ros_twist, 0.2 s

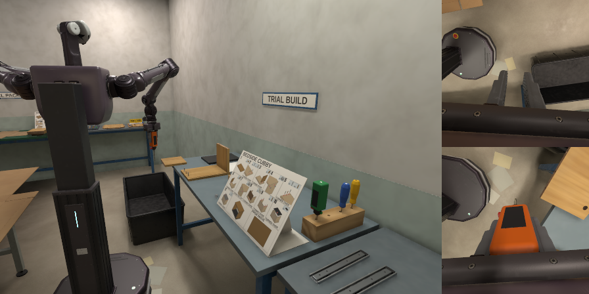R 410 -299 218, 0 0 -100, 71 -71 0, 42. L 444 291 364, 0 0 -100, 100 0 0, 22. Base. Camera -1201 -494 556, 95 -17 -24, -18 -98 0

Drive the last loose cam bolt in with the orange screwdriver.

right_twist: {linear: {x: -0.064, y: -0.109, z: 0.016}, angular: {x: 0.00, y: 0.00, z: 0.00}}
right_gripper: {position: 0.032}
left_twist: {linear: {x: 0.003, y: 0.003, z: -0.002}, angular: {x: 0.00, y: 0.00, z: 0.00}}
left_gripper: {position: 0.022}
cmd_vel: {linear: {x: 0.000, y: 0.000}, angular: {z: 0.00}}
